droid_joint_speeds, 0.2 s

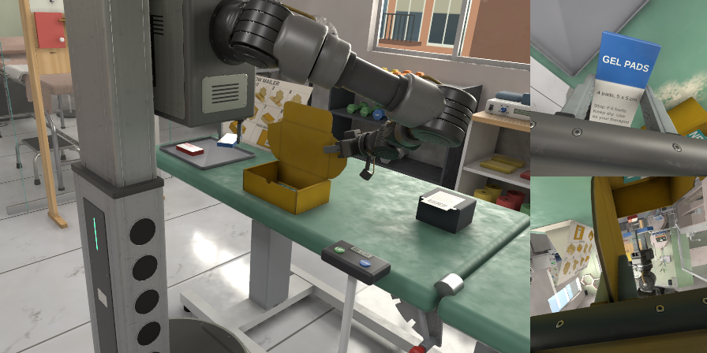R joints 61 47 -92 95 -18 29 50, 501 -110 167, 1 94 -34, -100 1 0, 2. L joints 89 40 -114 115 -68 -11 16, 439 280 115, 0 1 -100, 54 -84 -1, 56. Torso joints 726. Base. Camera -526 -882 564, 66 66 -36, 72 -69 5

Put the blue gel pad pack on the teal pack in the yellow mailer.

[0.00, 0.00, 0.00, -0.01, 0.00, 0.01, 0.00, 1.00, -0.08, -0.60, 0.19, 0.16, -0.23, -0.05, 1.92, 0.54, -0.001, 0.000, 0.000, 0.00]
